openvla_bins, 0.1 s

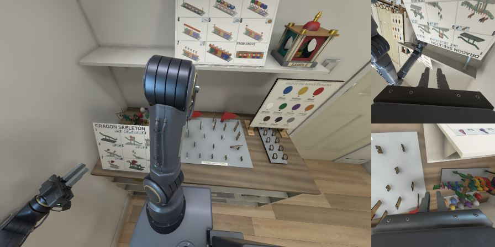R -53 -1 748, -17 50 85, -98 -17 -10, 16. L -409 180 491, 61 -68 40, -77 -42 47, 18. Base. Head -86 49. Camera 761, 0 -65 -76

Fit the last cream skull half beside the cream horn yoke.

142 131 128 128 121 117 36 128 128 128 128 128 128 42 128 128 128 128 128
